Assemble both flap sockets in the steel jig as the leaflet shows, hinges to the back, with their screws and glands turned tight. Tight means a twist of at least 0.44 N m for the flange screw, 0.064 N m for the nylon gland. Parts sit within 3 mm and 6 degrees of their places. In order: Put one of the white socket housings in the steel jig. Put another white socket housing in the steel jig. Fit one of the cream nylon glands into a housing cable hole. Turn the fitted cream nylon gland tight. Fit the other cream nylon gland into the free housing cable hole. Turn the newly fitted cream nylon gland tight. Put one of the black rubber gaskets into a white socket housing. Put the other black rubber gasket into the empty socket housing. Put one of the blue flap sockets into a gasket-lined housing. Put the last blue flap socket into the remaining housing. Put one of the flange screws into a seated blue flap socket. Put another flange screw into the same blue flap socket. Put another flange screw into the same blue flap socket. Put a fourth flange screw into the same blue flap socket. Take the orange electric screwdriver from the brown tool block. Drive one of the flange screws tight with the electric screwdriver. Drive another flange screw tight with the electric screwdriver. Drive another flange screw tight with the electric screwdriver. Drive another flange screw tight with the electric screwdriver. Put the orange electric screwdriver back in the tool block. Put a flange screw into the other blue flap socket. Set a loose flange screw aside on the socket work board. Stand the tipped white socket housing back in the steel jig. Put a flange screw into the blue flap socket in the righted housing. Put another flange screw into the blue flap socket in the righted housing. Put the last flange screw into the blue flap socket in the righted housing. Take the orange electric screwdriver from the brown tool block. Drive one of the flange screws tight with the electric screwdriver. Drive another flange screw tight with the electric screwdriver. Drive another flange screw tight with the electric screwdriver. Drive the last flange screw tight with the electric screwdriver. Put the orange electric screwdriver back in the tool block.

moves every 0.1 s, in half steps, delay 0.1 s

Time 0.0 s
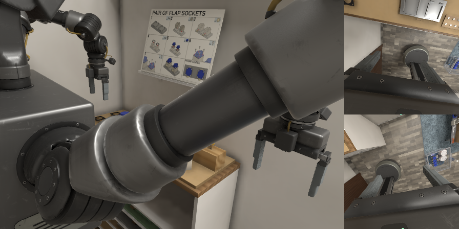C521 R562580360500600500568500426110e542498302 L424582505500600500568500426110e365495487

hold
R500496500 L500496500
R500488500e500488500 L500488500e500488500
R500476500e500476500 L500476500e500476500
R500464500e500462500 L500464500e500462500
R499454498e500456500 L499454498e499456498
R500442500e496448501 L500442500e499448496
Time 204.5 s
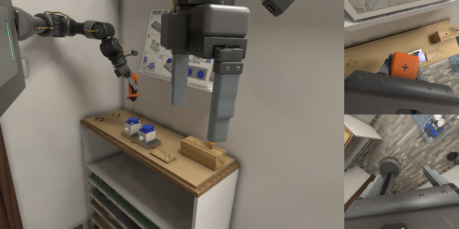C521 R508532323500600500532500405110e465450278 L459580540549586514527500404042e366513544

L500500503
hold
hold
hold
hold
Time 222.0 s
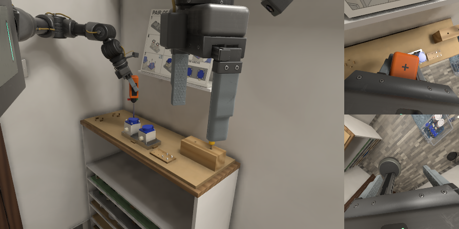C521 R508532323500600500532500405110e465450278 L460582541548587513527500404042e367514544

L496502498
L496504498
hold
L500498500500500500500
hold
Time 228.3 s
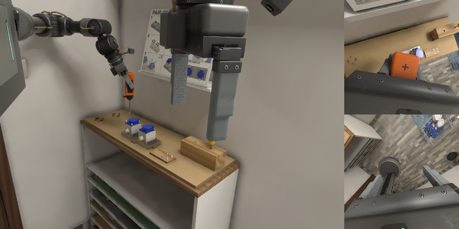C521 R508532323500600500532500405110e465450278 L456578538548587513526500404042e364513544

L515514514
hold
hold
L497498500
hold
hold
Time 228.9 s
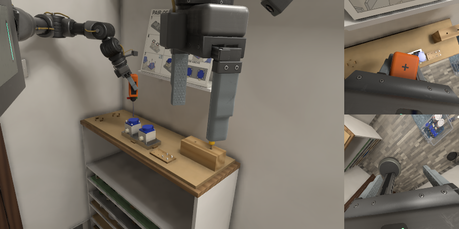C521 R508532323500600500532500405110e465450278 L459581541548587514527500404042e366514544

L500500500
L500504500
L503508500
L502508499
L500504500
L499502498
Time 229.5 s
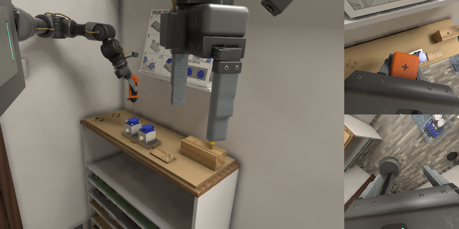C521 R508532323500600500532500405110e465450278 L459583541548587514527500404042e367514544

L499502498
L499504498
L500498500
hold
hold
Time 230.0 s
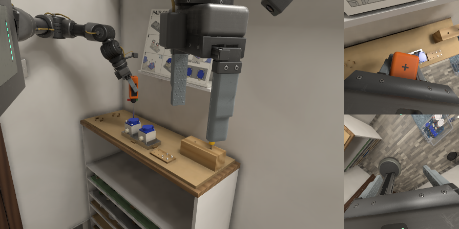C521 R507532323500600500532500405110e465450278 L459583541548587514527500404042e366514544

hold
hold
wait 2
L498502501
L498508501
L498512501
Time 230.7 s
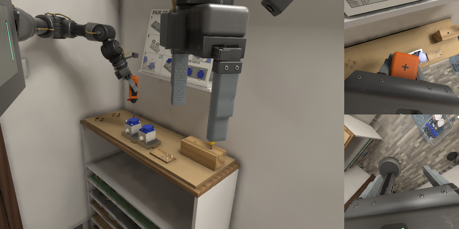C521 R508532323500600500532500405110e465450278 L459583541548587513527500404042e367514544

L500514500
L500516500
hold
L500516503
L500518503
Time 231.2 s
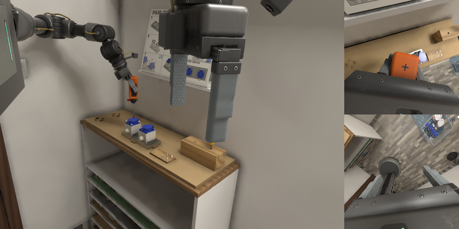C521 R507532323500600500532500405110e465450278 L459583541548586514527500404042e367515544

hold
hold
L501518502498502501500
hold
hold
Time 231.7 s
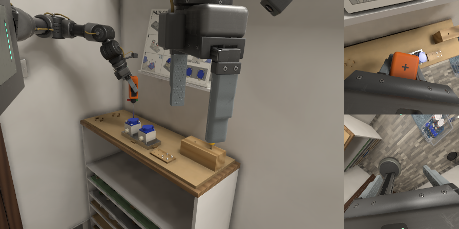C521 R507532323500600500532500405110e465450278 L459583541548586514528500404042e367515544

hold
hold
hold
hold
L500518500500504500500
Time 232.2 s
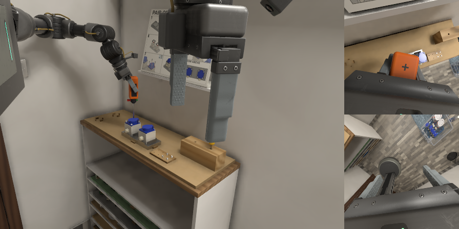C521 R507532323500600500532500405110e465450278 L459583541548586514529500404042e367515544

hold
hold
hold
hold
L501518502
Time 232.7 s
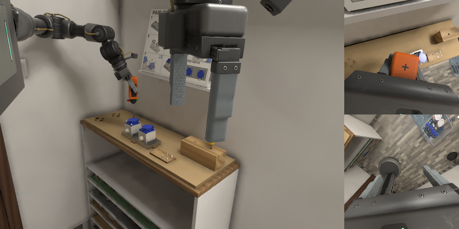C521 R507532323500600500532500405110e465450278 L459584541548586515529500404042e366515544

hold
hold
hold
hold
L501518502
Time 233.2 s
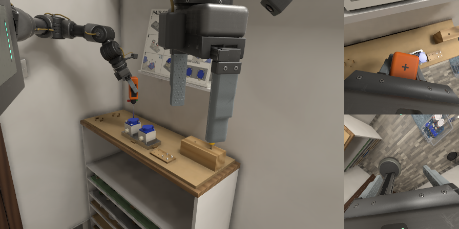C521 R507532323500600500532500405110e465450278 L459584541548586515529500404042e366515544

hold
hold
hold
hold
hold
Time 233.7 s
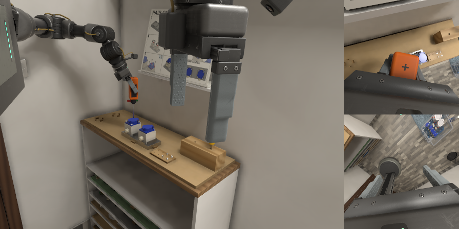C521 R507532323500600500532500405110e465450278 L459584541548586515529500404042e366515544

L500518500
hold
hold
hold
L501518502
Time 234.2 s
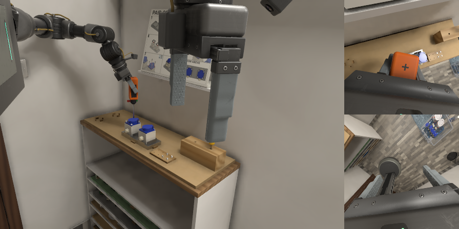C521 R507532323500600500532500405110e465450278 L459584541549586515529500404042e366515544

hold
hold
hold
hold
L502518499
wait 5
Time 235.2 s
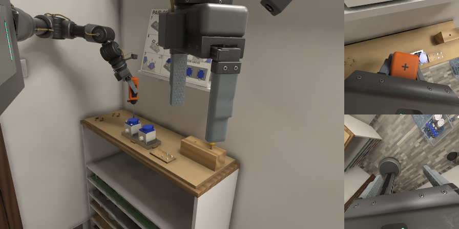C521 R507532323500600500532500405110e465450278 L459584541548586516531500405042e367515544

hold
L501514502500498500500
L501510502500486500500
L501508502500480500500
L502506503498480501500
L500504503498484501500
L500502503500488500500
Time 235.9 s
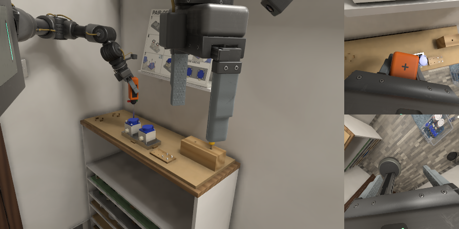C521 R507532323500600500532500405110e465450278 L459584541545586522543500410042e370515544

hold
L500502500
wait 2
L500498500
L500494500
L500488500
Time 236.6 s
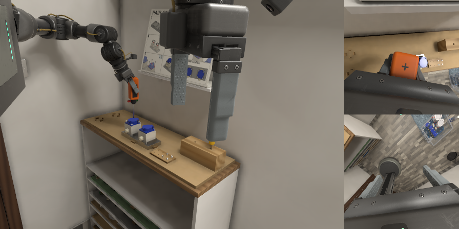C521 R508532323500600500532500405110e465450278 L459584542545586523546500411042e370515544

L500482500
L499472498
L497466495500502500500
L487466482500512500500
L471478466500522500500
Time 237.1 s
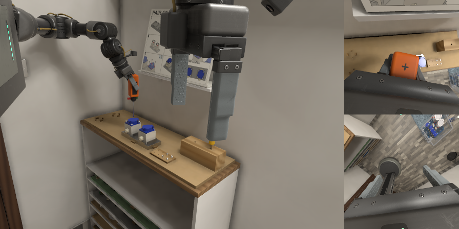C521 R508532323500600500532500405110e465450278 L459580541545586523546500411042e370514544

L463500458500528500500
L463518458500528500500
L475520471498520501500
hold
hold
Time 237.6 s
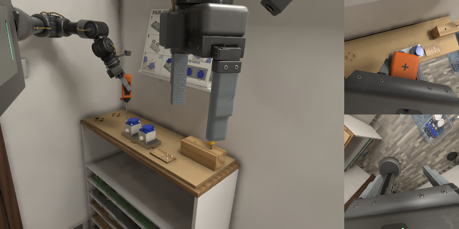C521 R507532323500600500532500405110e465450278 L451580533548587514528500404042e361514544

hold
hold
L497500500
L496506498
L497510500
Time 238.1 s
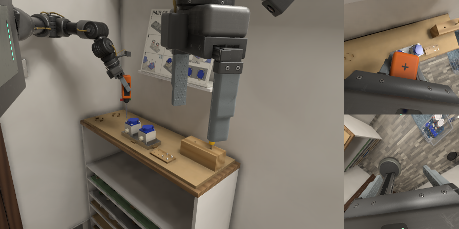C521 R508532323500600500532500405110e465450278 L451581533548587513527500404042e361514544

L499508498
L500504500
L499504498
L499504498
L499504498
